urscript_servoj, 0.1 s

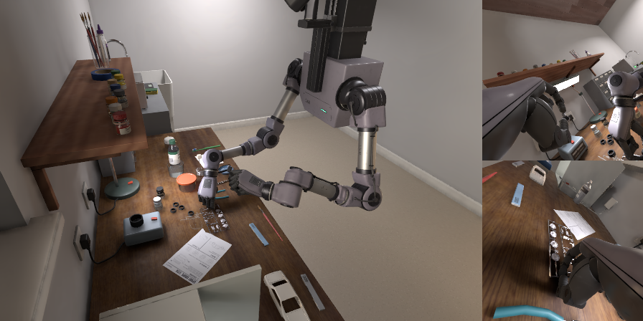R joints 25 -8 61 -154 69 114, 554 -1 758, 0 0 -100, 47 88 0, 0, tips 15 40 108, 21 51 109, 5 43 67, -12 41 60, -27 39 54. L joints -2 20 122 76 -41 -43, 518 164 976, 56 -57 -60, -47 38 -80, 5, tips 15 -31 109, 22 -58 110, 5 -45 64, -12 -43 57, -28 -39 52. Torso joints 600. Base. Camera 784 980 1588, -30 -81 -51, -94 35 0
servoj([0.4446, -0.1356, 1.0622, -2.6832, 1.1976, 1.9930]) # right
rq_move(255) # right
set_thumb([0.015, 0.040, 0.108]) # right
set_index([0.021, 0.051, 0.109]) # right
set_middle([0.005, 0.043, 0.067]) # right
set_ring([-0.012, 0.041, 0.060]) # right
set_little([-0.027, 0.039, 0.054]) # right
servoj([-0.0427, 0.3487, 2.1224, 1.3281, -0.7128, -0.7430]) # left
rq_move(242) # left
set_thumb([0.015, -0.031, 0.109]) # left
set_index([0.022, -0.058, 0.110]) # left
set_middle([0.005, -0.045, 0.064]) # left
set_ring([-0.012, -0.043, 0.057]) # left
set_little([-0.028, -0.039, 0.052]) # left
set_torso([0.600])
set_base([0.000, 0.000, 0.0000])

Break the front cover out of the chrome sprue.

servoj([0.4421, -0.1364, 1.0632, -2.6841, 1.1963, 1.9923]) # right
set_thumb([0.015, 0.036, 0.108]) # right
set_index([0.021, 0.054, 0.109]) # right
set_ring([-0.011, 0.041, 0.060]) # right
rq_move(255) # left
set_thumb([0.017, -0.036, 0.107]) # left
set_index([0.022, -0.053, 0.108]) # left
set_little([-0.027, -0.039, 0.053]) # left
set_base([0.000, 0.000, 0.0004])
